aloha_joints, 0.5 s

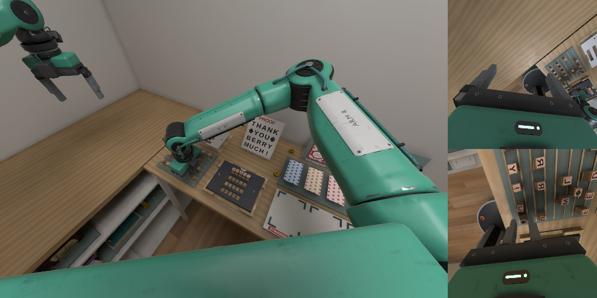R joints 97 4 -110 102 -86 70 42, 457 88 41, -1 -1 -100, 80 -59 0, 25. L joints 116 53 -104 80 104 -100 27, 644 413 298, 0 0 -100, 0 -100 0, 110. Torso joints 641. Camera 133 -6 562, 64 -8 -76, -12 -99 0
[2.022, 0.918, -1.810, 1.393, 1.814, -1.738, 0.463, 1.00, 1.701, 0.073, -1.920, 1.775, -1.503, 1.220, 0.732, 0.23, 0.641]

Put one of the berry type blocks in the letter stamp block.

[2.021, 0.918, -1.810, 1.393, 1.814, -1.738, 0.463, 1.00, 1.676, 0.070, -1.940, 1.767, -1.532, 1.200, 0.736, 0.23, 0.641]
